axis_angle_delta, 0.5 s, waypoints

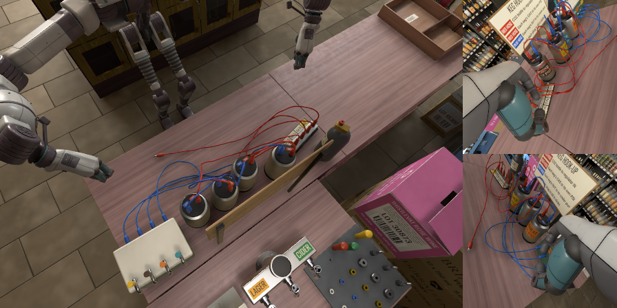R 738 -553 329, 0 0 -100, 74 68 0, 11, tips 24 36 133, 26 80 135, 9 55 93. L 734 356 317, 0 0 -100, -76 65 0, 11, tips 24 -36 133, 26 -80 135, 9 -55 93. Base. Camera 1219 -384 1184, -31 27 -91, 58 81 4

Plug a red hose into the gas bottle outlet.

right position: 0.0 -0.1 0.0; gripper: 1.1; thumb: 0.0 0.0 0.0; index: 0.0 0.0 0.0; middle: 0.0 0.0 0.0
left position: -2.4 -18.7 -3.7; rotation: -0.37 0.23 0.90 5.8; gripper: 1.1; thumb: 0.0 0.0 0.0; index: 0.0 0.0 0.0; middle: -0.1 0.0 -0.1
base: 0.0 0.0 0.0
